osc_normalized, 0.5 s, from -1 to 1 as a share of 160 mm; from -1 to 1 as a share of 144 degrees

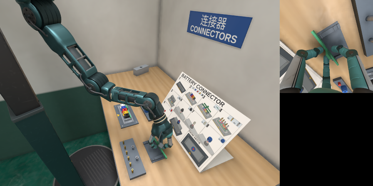R 276 -485 834, 0 3 -100, -11 99 3, 24, tips 0 -19 153, 21 12 154, -16 9 153. Base. Camera -83 -735 1432, 56 60 -56, 72 -69 -2

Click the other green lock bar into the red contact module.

[0.019, 0.017, 0.030, -0.011, 0.000, 0.017, 0.72, 0.000, 0.007, 0.000, -0.003, -0.003, -0.006, 0.006, 0.001, -0.007, 0.000, 0.000, 0.000]
